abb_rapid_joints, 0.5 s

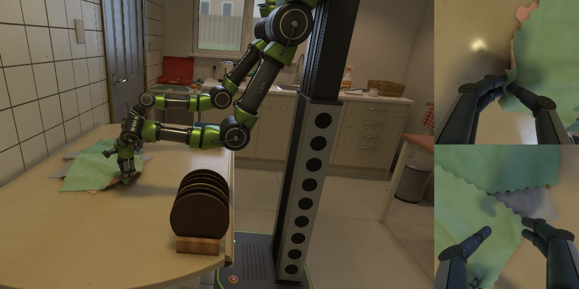R joints -15 29 63 26 -54 141, 685 -11 845, 7 7 -100, -70 -71 -10, 50, tips 0 -34 146, 12 33 147, -12 33 147. L joints 6 15 81 36 -66 125, 628 205 828, 8 -7 -99, 73 -68 11, 0, tips 0 7 143, 12 -8 145, -12 -8 145. Torso joints 656. Base. Camera 241 1119 1342, 3 -93 -36, -100 -6 6
T_ROB_R: MoveAbsJ [-15.0,28.6,63.5,26.5,-53.6,141.3], vmax, fine, tool0;
T_ROB_R: g_MoveTo 50.2;
T_ROB_R: Set_thumb [0.0,-34.4,145.5];
T_ROB_R: Set_index [11.5,33.0,146.7];
T_ROB_R: Set_middle [-11.5,32.8,146.6];
T_ROB_L: MoveAbsJ [5.7,15.0,80.9,36.3,-66.2,125.2], vmax, fine, tool0;
T_ROB_L: g_MoveTo 0.0;
T_ROB_L: Set_thumb [0.0,6.9,143.3];
T_ROB_L: Set_index [11.5,-7.8,145.0];
T_ROB_L: Set_middle [-11.5,-7.8,145.3];
Set_torso [656.4];
Set_base [0.0,0.0,0.0];

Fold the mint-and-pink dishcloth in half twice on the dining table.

T_ROB_R: MoveAbsJ [-15.4,26.7,66.9,26.0,-55.5,142.3], vmax, fine, tool0;
T_ROB_R: g_MoveTo 51.0;
T_ROB_R: Set_thumb [0.0,-34.7,145.2];
T_ROB_R: Set_index [11.5,34.0,146.7];
T_ROB_R: Set_middle [-11.5,33.0,146.5];
T_ROB_L: MoveAbsJ [6.2,12.8,84.1,36.3,-67.2,125.4], vmax, fine, tool0;
T_ROB_L: Set_thumb [0.0,-0.7,140.0];
T_ROB_L: Set_index [11.5,-0.9,142.1];
T_ROB_L: Set_middle [-11.5,-1.4,142.7];
Set_base [0.1,0.0,0.0];
